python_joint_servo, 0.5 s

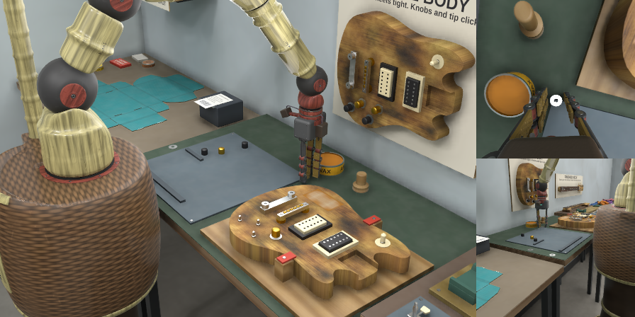R joints 2 34 36 75 0 35 62, 653 -17 844, -1 0 -100, -89 -45 1, 36. Torso joints 288. Base. Camera -166 -1270 1695, 38 79 -47, 90 -44 -2
arm.servo_j([0.029, 0.596, 0.624, 1.317, -0.002, 0.605, 1.077])
arm.gripper.move(0.036)
torso.move(0.288)
base.move(0.000, 0.000, 0.000)

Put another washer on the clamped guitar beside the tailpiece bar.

arm.servo_j([0.028, 0.598, 0.623, 1.316, -0.003, 0.606, 1.079])
arm.gripper.move(0.001)
